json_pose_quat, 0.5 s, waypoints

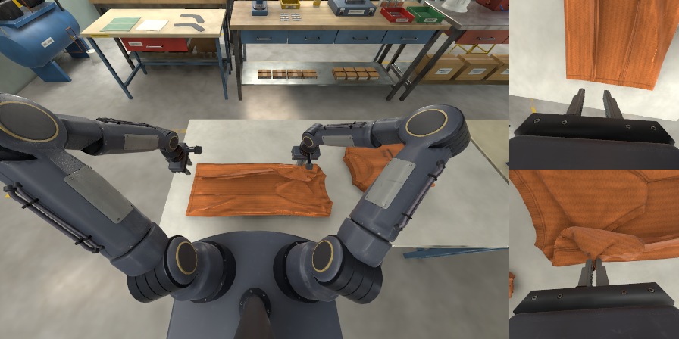R 507 -217 889, 12 0 -99, 0 100 0, 6. L 446 288 942, 14 -1 -99, -99 1 -14, 35. Base. Head 0 58. Camera 42 0 1579, 53 0 -85, 0 -100 0
{"right": {"position": [0.507, -0.217, 0.889], "rotation": [0.062, 0.002, 0.998, 0.000], "gripper": 0.006}, "left": {"position": [0.446, 0.288, 0.942], "rotation": [0.049, -0.703, 0.708, -0.054], "gripper": 0.035}, "base": [0.000, 0.000, 0.000], "head": [0.001, 1.011]}

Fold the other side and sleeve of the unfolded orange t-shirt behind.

{"right": {"position": [0.459, -0.218, 0.904], "rotation": [0.114, 0.002, 0.993, 0.000], "gripper": 0.007}, "head": [-0.001, 1.011]}
